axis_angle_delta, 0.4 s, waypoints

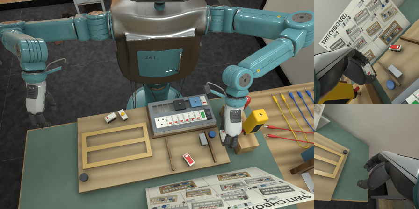R 457 -400 194, 0 0 -100, 97 -26 0, 44, tips 15 17 124, 21 76 126, 5 76 125. L 553 186 125, 0 0 -100, -100 1 0, 39, tips 15 -19 124, 22 -73 125, 4 -74 125. Camera 842 -78 854, -51 5 -86, 9 100 0

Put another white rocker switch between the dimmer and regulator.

right position: 0.0 0.0 0.0; rotation: -0.91 0.36 -0.22 0.1; gripper: 4.4; thumb: 0.0 0.0 0.0; index: 0.0 -0.1 0.0; middle: 0.0 0.0 0.0
left position: -3.6 -1.9 0.5; rotation: -0.01 0.01 -1.00 35.6; gripper: 2.5; thumb: 0.1 -1.2 -0.2; index: -0.1 0.8 -0.2; middle: 0.0 0.4 -0.1
